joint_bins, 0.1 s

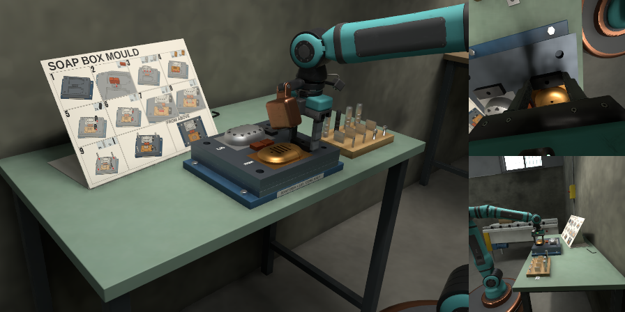R joints -8 -13 119 0 74 -76, 507 66 903, 1 0 -100, -100 10 -1, 60. Camera -72 929 1332, 62 -66 -42, -72 -69 3

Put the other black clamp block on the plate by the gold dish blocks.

128 128 128 128 128 128 115
